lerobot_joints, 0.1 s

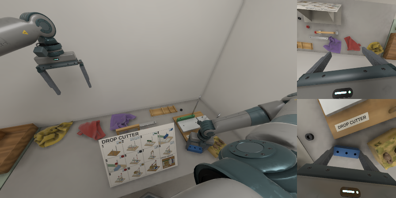R joints 41 90 -95 130 48 -51 -85, 257 -480 838, 0 0 -100, -65 -76 0, 96. L joints 106 20 -87 74 -78 102 -124, 682 99 1285, 0 0 -100, 0 100 0, 128. Torso joints 836. Base. Camera 131 -42 1570, 68 -35 -64, -46 -89 0
{"right_j1.pos": 40.5, "right_j2.pos": 90.1, "right_j3.pos": -94.6, "right_j4.pos": 129.7, "right_j5.pos": 48.4, "right_j6.pos": -51.4, "right_j7.pos": -84.9, "right_grip.pos": 75, "left_j1.pos": 106.2, "left_j2.pos": 19.8, "left_j3.pos": -87.1, "left_j4.pos": 73.9, "left_j5.pos": -77.5, "left_j6.pos": 102.1, "left_j7.pos": -124.2, "left_grip.pos": 100, "t1.pos": 835.6, "forward.pos": 0.0, "left.pos": 0.0, "turn_left.pos": 0.0}

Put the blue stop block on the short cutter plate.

{"right_j1.pos": 41.7, "right_j2.pos": 92.3, "right_j3.pos": -93.0, "right_j4.pos": 132.0, "right_j5.pos": 51.3, "right_j6.pos": -53.1, "right_j7.pos": -86.2, "right_grip.pos": 64, "left_j1.pos": 106.2, "left_j2.pos": 19.9, "left_j3.pos": -87.1, "left_j4.pos": 74.0, "left_j5.pos": -77.5, "left_j6.pos": 102.1, "left_j7.pos": -124.2, "left_grip.pos": 100, "t1.pos": 835.7, "forward.pos": 0.0, "left.pos": 0.1, "turn_left.pos": 0.0}
